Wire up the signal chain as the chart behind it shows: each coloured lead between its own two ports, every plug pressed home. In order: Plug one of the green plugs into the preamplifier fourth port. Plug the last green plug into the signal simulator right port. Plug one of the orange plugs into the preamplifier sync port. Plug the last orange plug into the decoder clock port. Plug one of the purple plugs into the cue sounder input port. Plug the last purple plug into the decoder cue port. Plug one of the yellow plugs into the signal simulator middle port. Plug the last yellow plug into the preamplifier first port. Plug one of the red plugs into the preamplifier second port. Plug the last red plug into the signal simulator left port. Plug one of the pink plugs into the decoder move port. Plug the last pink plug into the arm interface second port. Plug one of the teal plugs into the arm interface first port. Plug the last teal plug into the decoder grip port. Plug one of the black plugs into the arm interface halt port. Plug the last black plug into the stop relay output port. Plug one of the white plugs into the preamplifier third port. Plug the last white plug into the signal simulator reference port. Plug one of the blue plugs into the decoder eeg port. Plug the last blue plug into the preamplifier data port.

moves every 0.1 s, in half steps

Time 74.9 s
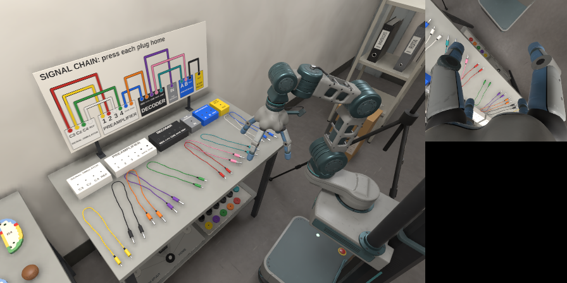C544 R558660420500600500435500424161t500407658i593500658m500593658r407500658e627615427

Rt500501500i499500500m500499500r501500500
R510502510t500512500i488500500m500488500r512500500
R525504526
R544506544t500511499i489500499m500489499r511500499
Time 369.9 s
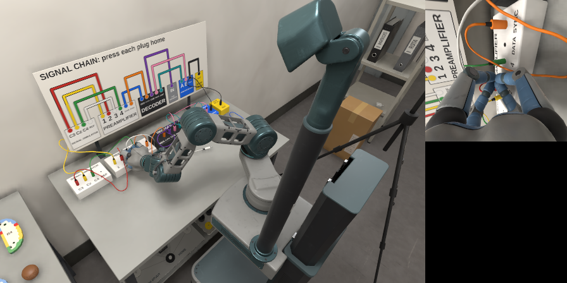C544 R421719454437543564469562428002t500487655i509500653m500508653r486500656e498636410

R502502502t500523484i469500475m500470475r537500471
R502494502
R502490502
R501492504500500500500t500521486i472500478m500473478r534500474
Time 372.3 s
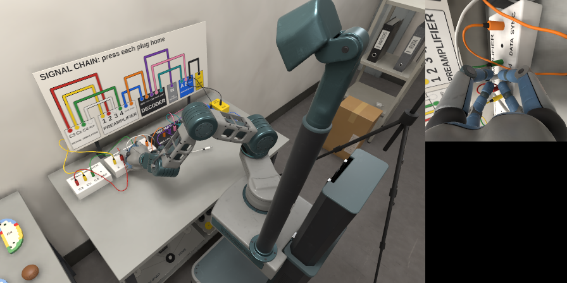C544 R422720454441554560475558423022t500479658i521500657m500520657r479500658e499633413

R489472512456498456500t500499500i507500502
R488480510455496452500t500506500i495500500m500496501r506500500
R486478507454496454500t500505500i493500499m500495500
R490482508456496456500t500505500i493500499m500495500r506500499
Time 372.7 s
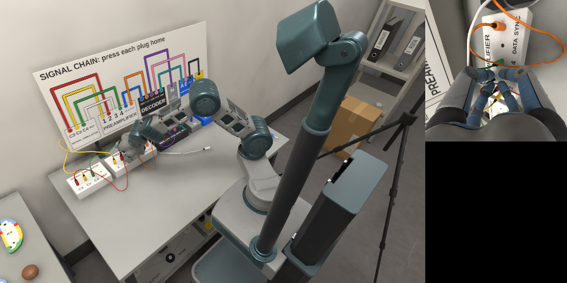C544 R420716456464586537492536407015t500483658i519500658m500517658r483500658e502621427

R493488507471498472500t500506500i493500500m500494500r506500500
Ri494500500m500495500r506500500
Ri494500500m500494500r503500500
Rt500500499i494500499m500494499r500500499
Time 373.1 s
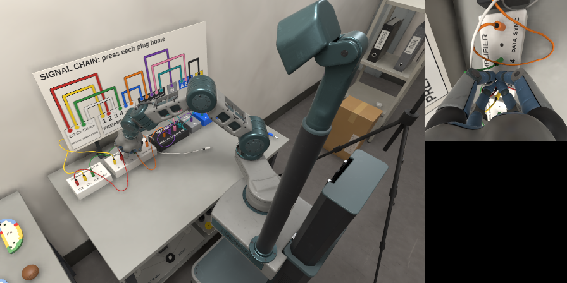C544 R420715456471591529495529404006t500487658i513500658m500512658r486500659e500620432

R500504502i494500500m500494500
Ri493500499m500499499
R502508500t500506497i491500495m500491495r509500496
R502514500t500507497i491500494m500491494r511500495
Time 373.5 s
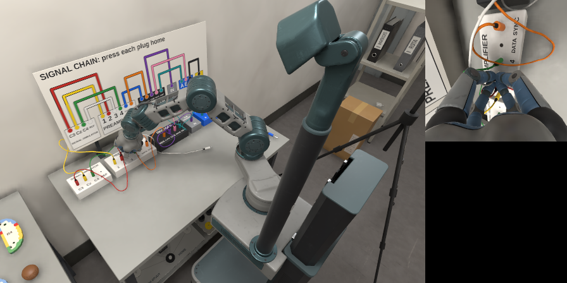C544 R420716456471591529495529404004t500486657i509500658m500509658r486500658e500621432

R502520498
R502526500t500507497i491500495m500490495r511500495
R504532501i490500494m500489494r512500494
R504534501t500508497i488500494m500488494r513500494
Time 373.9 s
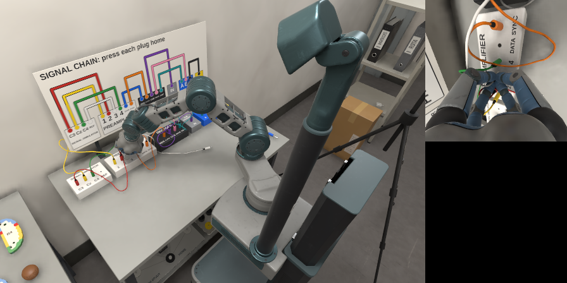C544 R420718456470591529495529404003t500487657i510500657m500509657r486500658e499621432

Rt500509496i487500493m500487493r514500493
R504526501t500510495i486500492m500485492r516500492
Rt500511494i484500491m500484491r517500491
Rt500512494i483500490m500483490r518500490
Ri482500489m500482489r519500489
R504516501t500510495i485500491m500484491r517500491
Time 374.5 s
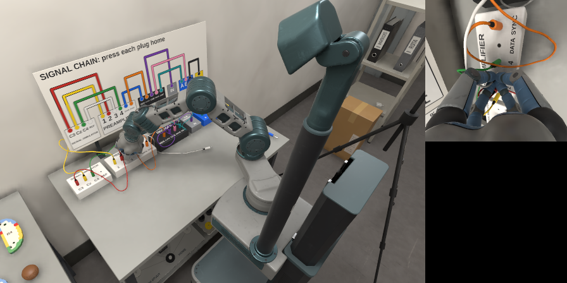C544 R420719456469591530494529405004t500487657i510500657m500509657r487500657e499621432

R502504500500500498500t500503497i495500495m500495495r507500495
R500498500500500500500t500495499i507500499m500508499r496500499
R500494500t500492500i511500500m500512500r492500500
R502490498t500492501r492500500
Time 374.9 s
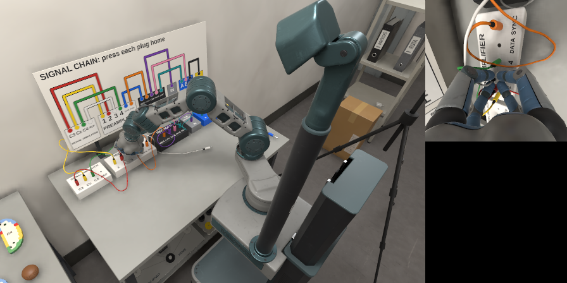C544 R420718456470591529495529405018t500481657i517500657m500517656r482500657e500621431

R505486495t500494501r494500501
R513484486t500496501r498500501
R525480479
R538474465496500497500t500501500
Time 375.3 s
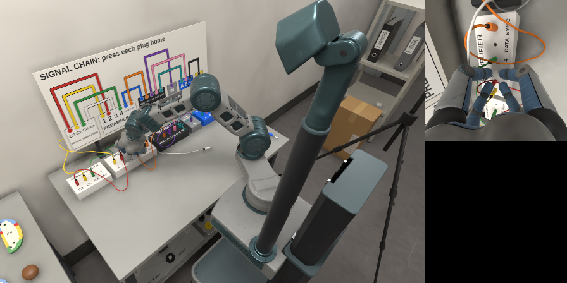C544 R424714452470591529495529404027t500476658i521500657m500521657r478500658e503618430

R551466453491500492500t500502500
R564460448483500482500
R576454446473500472500
R582456450470500469500
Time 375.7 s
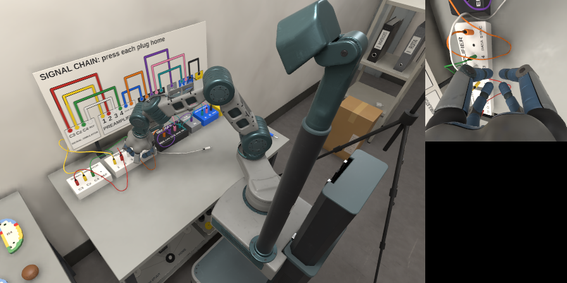C544 R438705441482597516498516401025t500478658i521500657m500522657r478500658e513611430

R581460455470500469500
R571466462475500472500
R557472469482500480500
R537482479488500487500
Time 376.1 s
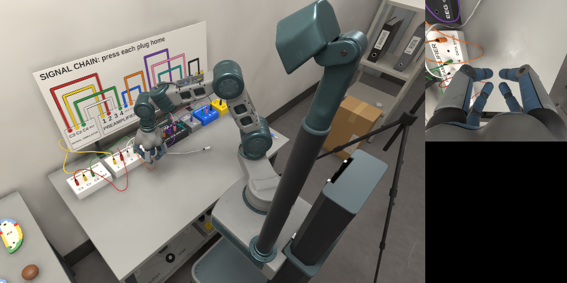C544 R452699433497600501499501400025t500478658i521500657m500522657r478500658e520607433

R518492491
hold
hold
hold
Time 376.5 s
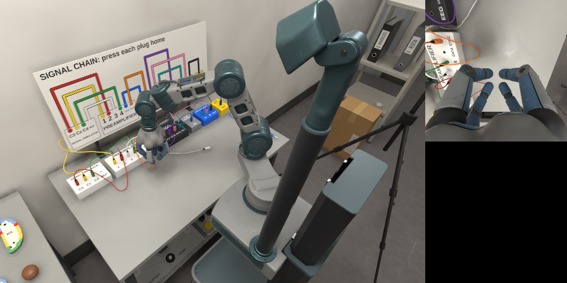C544 R454698432499600500499500400025t500478658i521500657m500522657r478500658e521606433

B499500501
B492500510
B480500527
R501498494 B467499545
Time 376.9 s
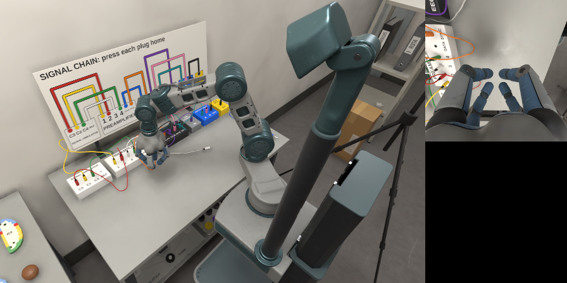C544 R455699423499600499504499400025t500478658i521500657m500522657r478500658e522606429

B458498558
R501498496 B455497563
B456497560
R500500500 B462498550
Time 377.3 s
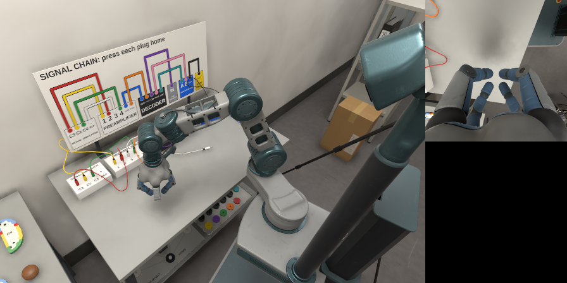C544 R465698387499600500522500402025t500478658i521500657m500522657r478500658e529606406

B472499535
B485499517
R497502505 B491499498
B484500478
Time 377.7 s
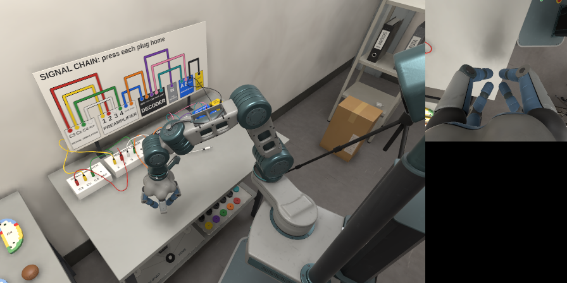C544 R470699379500600500526500403025t500478658i521500657m500522657r478500658e534606398

B469501461
R508496502 B457502447
B449502439
B445503435
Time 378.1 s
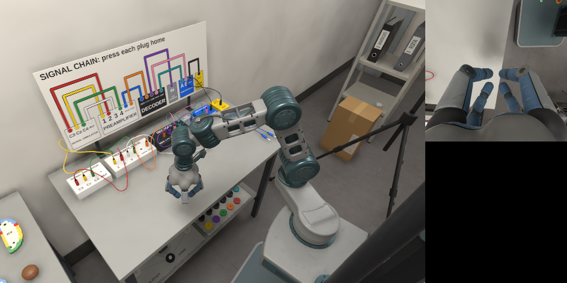C544 R491699390499600499509500400025t500478658i521500657m500522657r478500658e555606398

B445503435
B450503441
B460502453
B472501469
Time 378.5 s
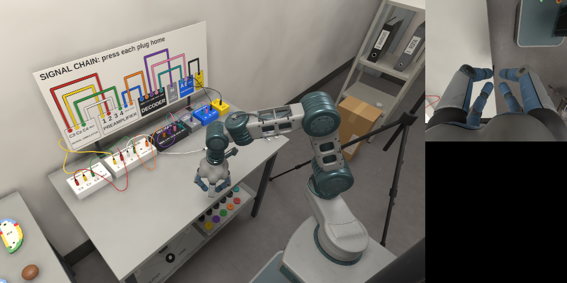C544 R514698396499600500493500400025t500478658i521500657m500522657r478500658e580606393

B487500487
R496502499 B502500496
B516500496
B529500491
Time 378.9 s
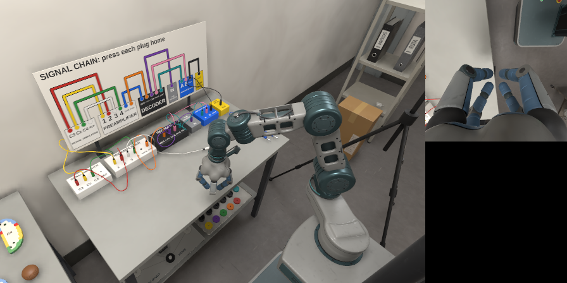C544 R513698400499600500490500400025t500478658i521500657m500522657r478500658e581606394

B540500485
B549499481
B557499478
B561499478
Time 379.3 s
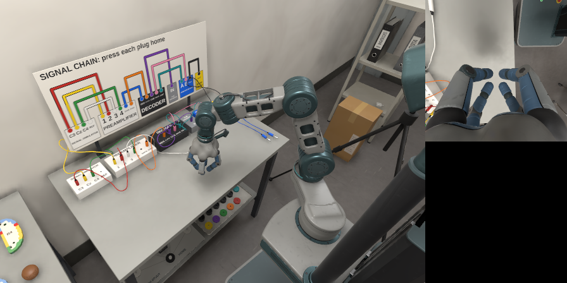C544 R503699424499600500485500401025t500478658i521500657m500522657r478500658e571606413

R500500502 B562499478
B561499477
B557499479
B550499482
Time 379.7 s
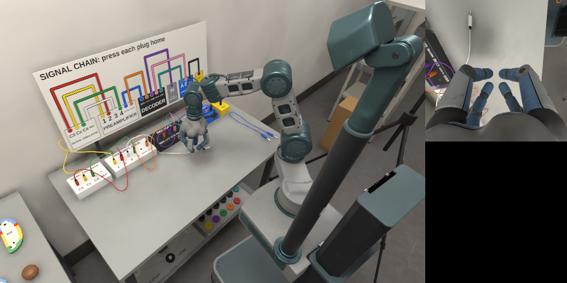C544 R492699453499600500478499402025t500478658i521500657m500522657r478500658e560606437

B541499486
B530500490
B518500495
R501498496
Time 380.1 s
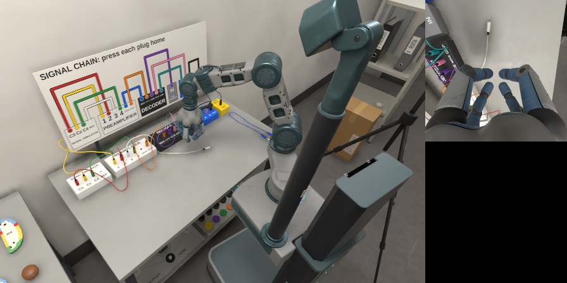C544 R488699466499600500475499403025t500478658i521500657m500522657r478500658e554606450

hold
hold
hold
hold
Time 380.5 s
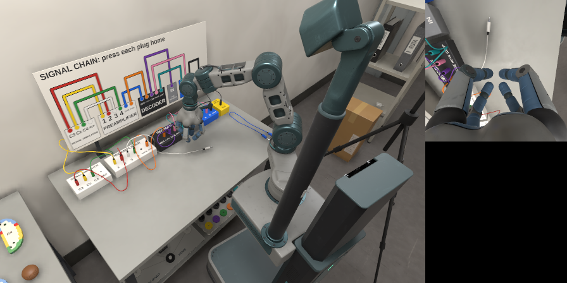C544 R488699465499600500476500403025t500478658i521500657m500522657r478500658e554606450

R500500500500502500500
R502502502500508498500
R503506507503520496500
R504510511503532496500
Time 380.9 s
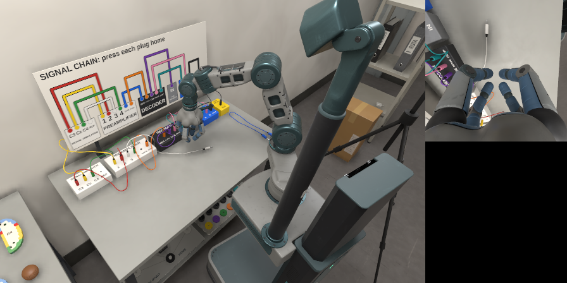C544 R489699466501600501466501406025t500478658i521500657m500522657r478500658e553606450

R503512515505544495500
R505514517507554493500
R506518520510564492500
R512520523512574492500e481516502
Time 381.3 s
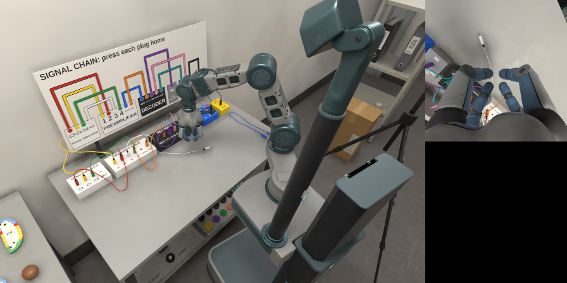C544 R490703470507600505431508429025t500478658i521500657m500522657r478500658e550608450

R513522525514582493500e479520504
R515522526518590493500e477518501
R516524524522594494500e476518499
R516524524524598495500
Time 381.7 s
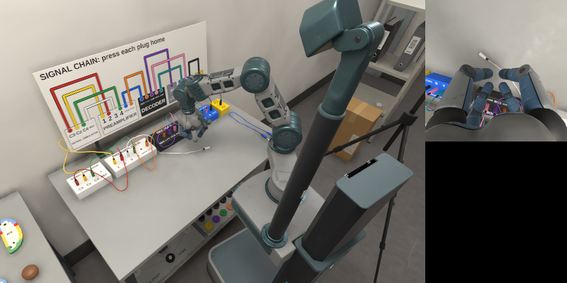C544 R494708475517598510402518488025t500478658i521500657m500522657r478500658e545612451

R519522524527602495500
R522522523531604496500
R523520519533602497500e474526499
R523518519535600499500
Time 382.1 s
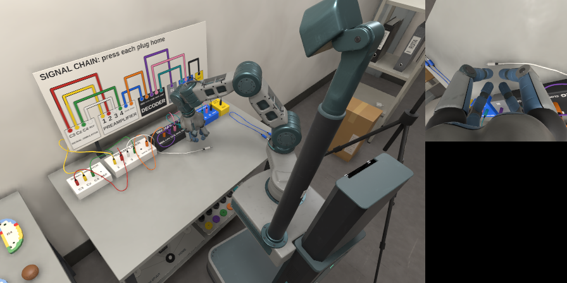C544 R499712480529595515423514562025t500478658i521500657m500522657r478500658e539616451

R523518517537596499500
R522518513539590500500
R520514510538584502500
R523512509536578501500
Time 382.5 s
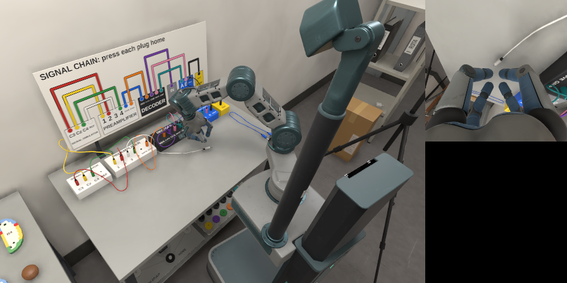C544 R504715483539590518477491597025t500478658i521500657m500522657r478500658e534620451

R521510508535570501500
R515510505532560503500
R514508503528550502500
R512506502522540501500
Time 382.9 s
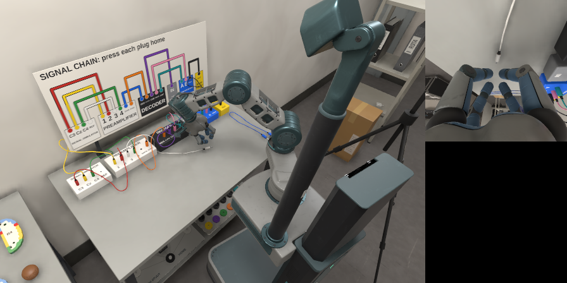C544 R507717484546587519518470594025t500478658i521500657m500522657r478500658e531624450

R508504502516530501500
R506502501512518502500
R504500501506508501500
R502500500
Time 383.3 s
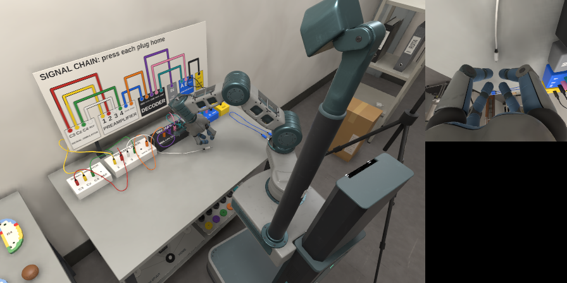C544 R508717484547586520530464588025t500478658i521500657m500522657r478500658e530625450

hold
hold
hold
R500522500t500503499i497500499m500498499r504500498
R500546500t500506498i493500497m500493497r509500496
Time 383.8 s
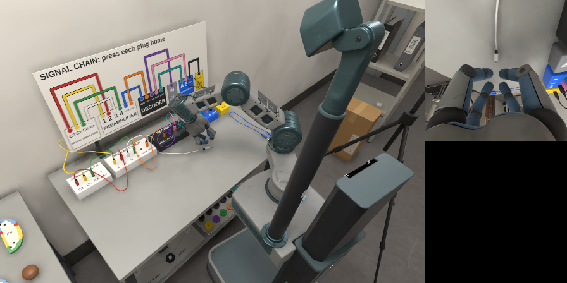C544 R508719484547586520530464588024t500479658i521500657m500521657r479500658e530626450

R500560500t500501500i500500501m500499501r501500500
R498560500500500500500i502500501m500501501r498500501
R500552500
R500538500
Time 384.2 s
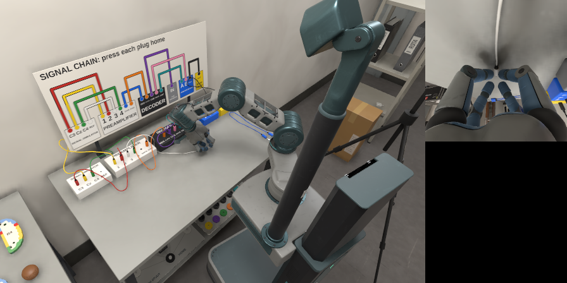C544 R508731484548585520529463588021t500480657i520500657m500520657r481500657e527633452

R500520500
hold
Rt500502499i497500499m500496498r504500498
Rt500507497i489500495m500487494r513500494
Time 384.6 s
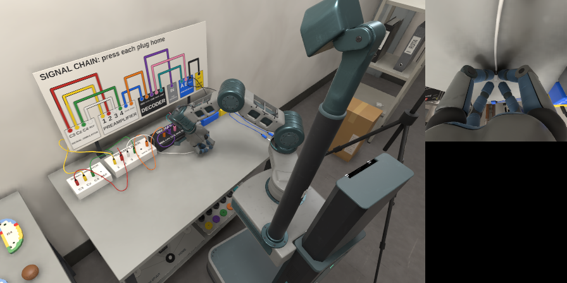C544 R508733484548586519530463588019t500482656i518500656m500520657r481500657e527634452

Rt500512494i481500490m500480489r520500489
Rt500512493i480500488m500481489r519500489
Rt500511494i482500490m500488493r512500493
Rt500508496i487500493m500493496r507500496
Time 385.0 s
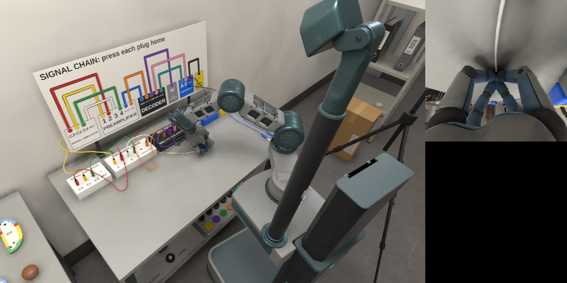C544 R508734484548586519530464588006t500485655i515500655m500510652r491500652e527634452

Rt500510495i483500491m500489494r511500494
Rt500509496i485500492m500491495r509500495
Ri484500492m500490495r510500495
hold
Rt500510495i484500491r510500494
Rt500513493i480500488m500485491r515500491
Rt500512494i481500489m500486492r513500492
Rt500510495i484500491m500490494r510500494
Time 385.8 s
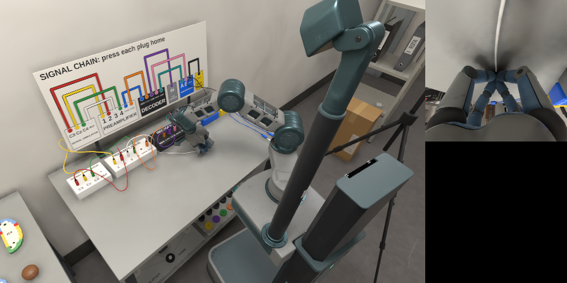C544 R508733484548586519530464588006t500485655i515500655m500510653r491500653e527634452

hold
R500496500
R493478496500500502500
R483456492501502504500
R463436480501506513500
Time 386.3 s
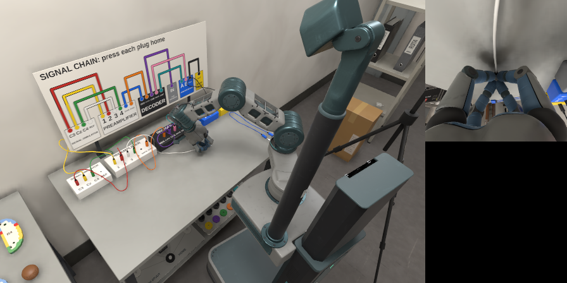C544 R506729484546586519531464588006t500485655i515500655m500510653r491500653e528632451

R441424469500508520500
R424418462500510529500
R415418458501512535500t500513493i479500488m500485491r515500491
R411418455502516541500t500516492i475500485m500481488r518500488
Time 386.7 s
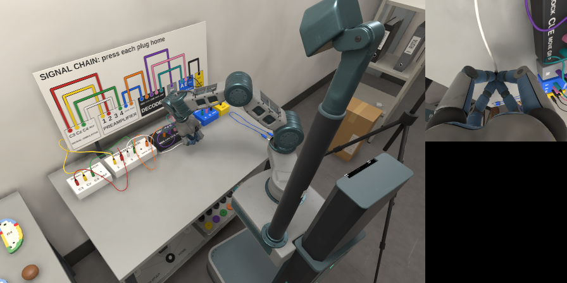C544 R491713476530594517543471585006t500485655i515500655m500510653r491500653e533624448

R411418455503516546500t500518489i472500481m500478484r522500484
R411420455502516547500t500521487i468500477m500474481r526500481e541488482
R411420455502518551500t500523485i465500473m500471477r529500477e542496482
R411420455501520553500t500523485i466500473m500470476r530500476
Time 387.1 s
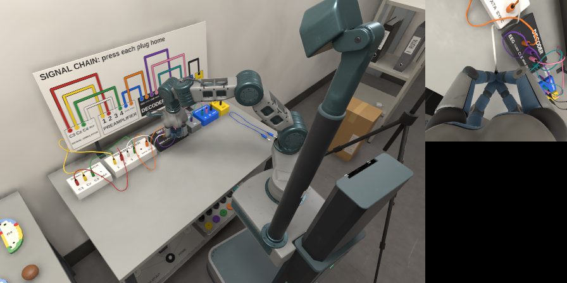C544 R471696467499598518561487578003t500487655i513500654m500509653r492500652e541620444

R412420453501520555500
R410422453503518556500
R410420453503518556500
R410422453503520556500
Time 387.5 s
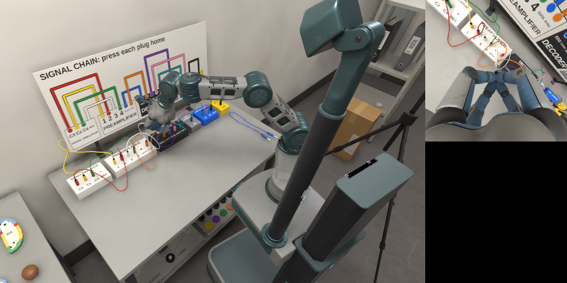C544 R452678457464591522572512568003t500486655i513500654m500509653r492500652e545619439

R407426454503518556500
R401434453503518554500
R395446456504518552500
R385468456504516548500e437544460
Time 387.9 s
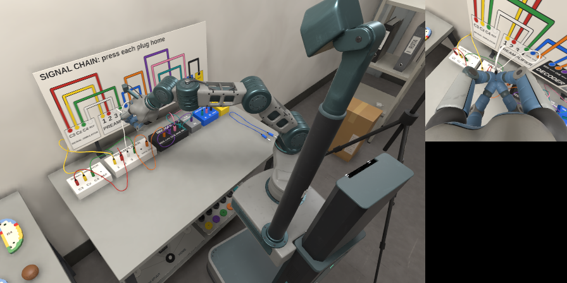C544 R430664447436571530571539559003t500486655i513500654m500509653r492500652e541620432

R377486460503516544500
R375500462504514540500
R377516464505512536500
R399552467505510527500
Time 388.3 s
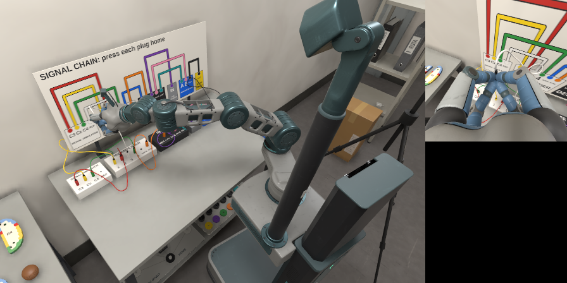C544 R404662440423551538564556553003t500486655i513500654m500509653r492500652e522632424

R426588472502506519500
R463614480
R492628488
R508636489e500568492
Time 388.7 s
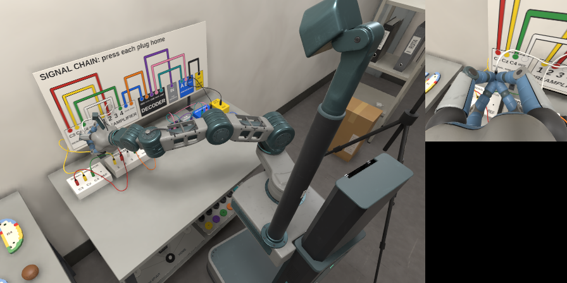C544 R394683435420545541560561551003t500486655i513500654m500509653r492500652e513646419

R513634488t500519488i471500479m500476482r524500482
R515624487t500514492i478500486m500483489r517500489
R517608487t500509496i486500492m500490494r510500494
R515584489
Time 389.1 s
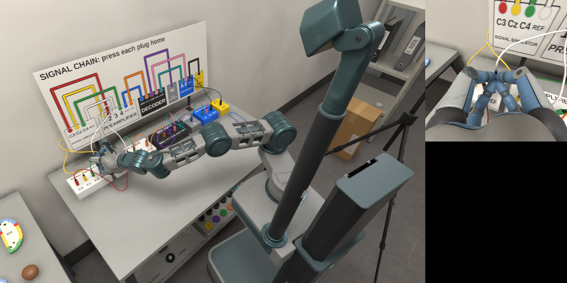C544 R397709432420544541560561552004t500486655i513500655m500509653r491500653e513658417

R507560493
R502532498
hold
hold
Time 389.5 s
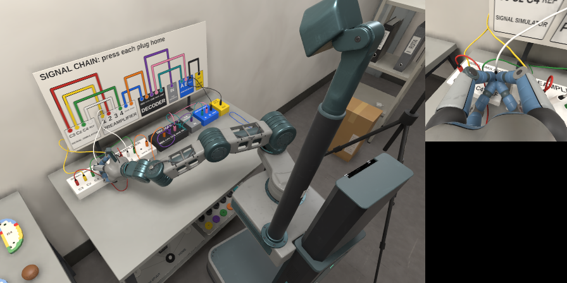C544 R398717431420544541560561552005t500486655i513500655m500510653r491500653e513663416

hold
hold
R500504500
R502508500
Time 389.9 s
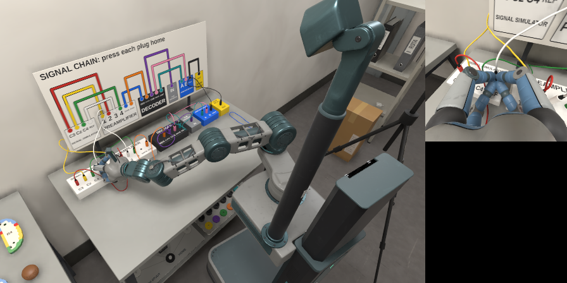C544 R398718431420544541560561552005t500486655i513500655m500510653r491500653e513663416

R500510500
R500508500
R500508500
R500510500
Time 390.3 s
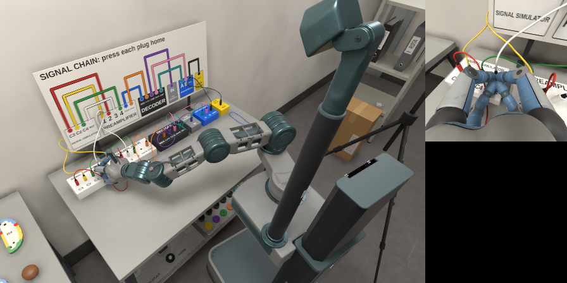C544 R398720431420544541560561552005t500486655i513500655m500510653r491500653e512664416

hold
Rt500510494i483500490m500487492r513500492
Rt500513492i479500486m500483489r517500489
Rt500516490i475500483m500479486r521500486
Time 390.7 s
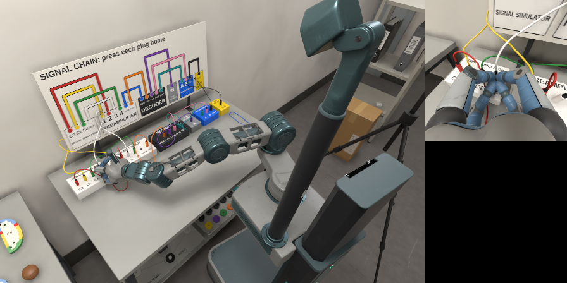C544 R398720431420544541560561552004t500486655i513500655m500509653r491500653e512664416

Rt500519488i471500479m500476482r524500482
R502506500500500500500t500522485i466500474m500471477r529500477
R502512500t500523484i465500472m500470475r530500475
R502518498
R502520498
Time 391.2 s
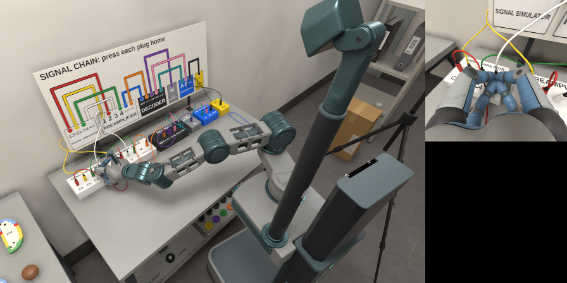C544 R398721431420543541559562552004t500486655i513500655m500509653r492500653e512665416

R502516498t500521486i468500475m500473479r526500479
R502512498t500511494i482500489m500487492r512500492
R502508498t500498501i500500499m500505502r494500502
R502502498t500493503i507500503m500511505r488500505
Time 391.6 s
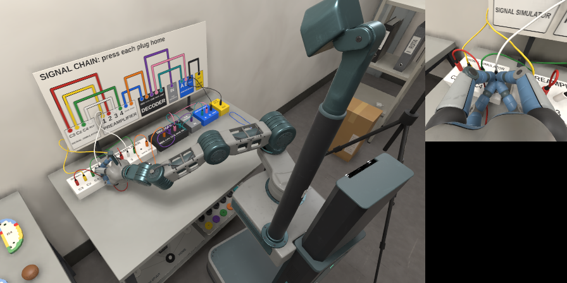C544 R399721431420543541559562552006t500486655i514500655m500510653r490500653e512665416

R498490502493500484500t500492503i508500503m500510504
R493476505481502465500t500494502i508500503m500509503r490500504
R488472508471504451500t500498500i503500501m500505501r493500502
R487476505469502444500m500502501r498500501
